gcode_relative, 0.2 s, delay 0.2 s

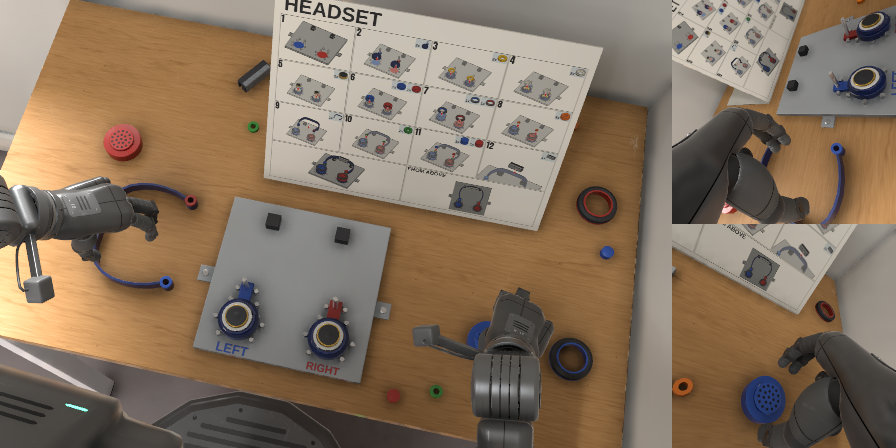R 331 -348 49, 0 1 -100, 97 -25 0, 67, tips 15 6 125, 24 87 126, 6 88 125, -10 41 66, -21 39 59. L 337 170 102, 0 0 -100, -65 76 0, 61, tips 15 -9 125, 24 -85 126, 6 -84 126, -10 -40 66, -21 -39 60. Base. Camera 55 -177 1083, 35 7 -93, 21 -98 1

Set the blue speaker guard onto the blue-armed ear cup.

T1 G91 G1 X0.9 Y1.3 Z-0.4 A0.0 B0.0 C0.0 S66.6
T2 G91 G1 X0.0 Y0.0 Z0.0 A0.0 B0.0 C0.0 S61.1
